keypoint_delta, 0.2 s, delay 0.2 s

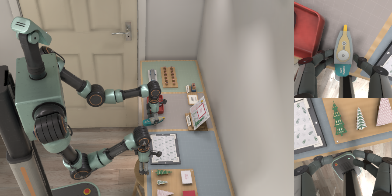R 14 1270 927, 10 100 2, -16 4 -99, 43, tips 0 -30 129, 12 29 130, -12 30 130. L 54 1309 1296, 0 100 0, 35 0 -94, 49, tips 0 34 145, 12 -32 146, -12 -32 146. Base. Camera 2111, 1 66 75, 100 -1 0

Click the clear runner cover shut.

R500500500499500496500500505t500500500i500500500m500500500 L500486500501500496498500504t500500500i500499500m500499500
